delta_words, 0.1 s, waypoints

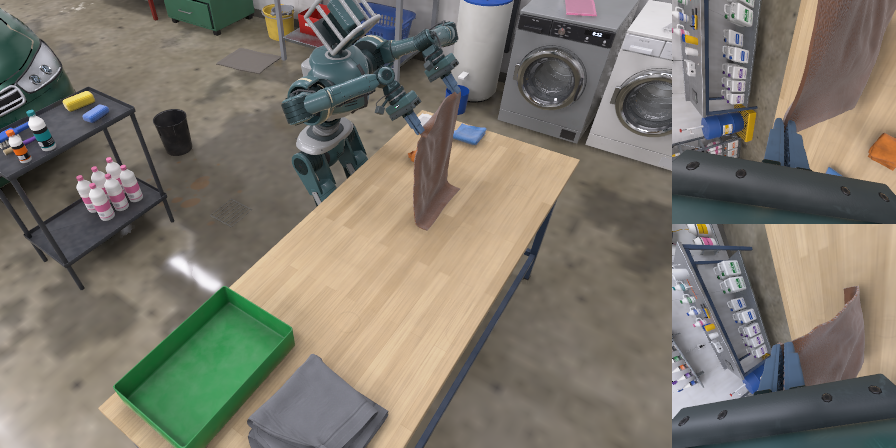R 235 929 1397, 56 72 -41, -58 69 43, 4. L 389 907 1604, 55 73 -41, -59 68 43, 3. Base. Camera 1350, -3 69 72, 100 4 0

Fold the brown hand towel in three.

R left 20 down 30 away 20 tipaway 2 tipleft 2 close 3 L left 20 down 30 away 20 tipaway 2 tipleft 2 close 2 B500500500
